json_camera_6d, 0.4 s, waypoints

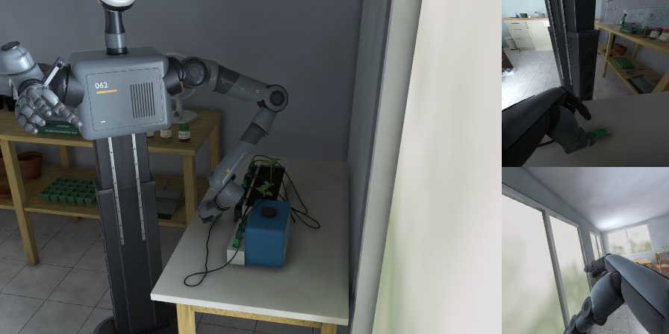R -409 -102 1049, 75 63 -20, -24 -2 -97, 96, tips 17 -13 122, 29 106 123, 6 107 125, -18 107 121. L -143 183 1841, 13 50 85, 99 -10 -9, 12, tips 17 -27 124, 25 -66 125, 6 -44 75, -13 -40 67. Base. Camera 997, 1 -90 -43
{"right": {"position": [-0.409, -0.102, 1.049], "rotation": [0.613, -0.779, -0.133, -0.241, -0.024, -0.970], "gripper": 0.096, "thumb": [0.017, -0.013, 0.122], "index": [0.029, 0.106, 0.123], "middle": [0.006, 0.107, 0.125], "ring": [-0.018, 0.107, 0.121]}, "left": {"position": [-0.143, 0.183, 1.841], "rotation": [-0.040, -0.857, 0.513, 0.991, -0.100, -0.090], "gripper": 0.012, "thumb": [0.017, -0.027, 0.124], "index": [0.025, -0.066, 0.125], "middle": [0.006, -0.044, 0.075], "ring": [-0.013, -0.040, 0.067]}, "base": [0.000, 0.000, 0.000]}

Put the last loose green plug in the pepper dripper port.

{"right": {"position": [-0.409, -0.103, 1.050], "rotation": [0.613, -0.779, -0.133, -0.241, -0.024, -0.970], "gripper": 0.096, "thumb": [0.017, -0.013, 0.122], "index": [0.029, 0.106, 0.124], "middle": [0.006, 0.107, 0.125], "ring": [-0.018, 0.107, 0.121]}, "left": {"position": [-0.137, 0.191, 1.867], "rotation": [-0.050, -0.857, 0.513, 0.988, -0.118, -0.101], "gripper": 0.012, "thumb": [0.017, -0.027, 0.124], "index": [0.026, -0.066, 0.126], "middle": [0.006, -0.044, 0.074], "ring": [-0.013, -0.040, 0.067]}, "base": [0.000, 0.000, 0.000]}
